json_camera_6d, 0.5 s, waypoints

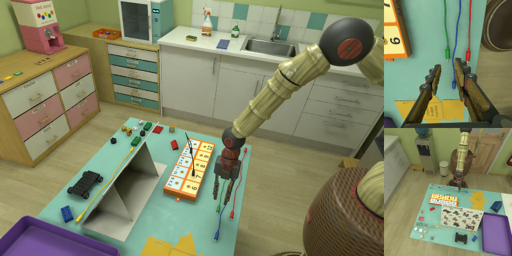R 118 275 961, -10 87 49, 96 21 -19, 30. Base. Camera 887, 6 -80 -60
{"arm": {"position": [0.118, 0.275, 0.961], "rotation": [0.270, -0.451, 0.851, 0.958, 0.214, -0.190], "gripper": 0.030}, "base": [0.000, 0.000, 0.000]}

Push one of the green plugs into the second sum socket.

{"arm": {"position": [0.118, 0.285, 0.968], "rotation": [0.290, -0.408, 0.866, 0.950, 0.228, -0.211], "gripper": 0.030}, "base": [0.000, 0.000, 0.000]}
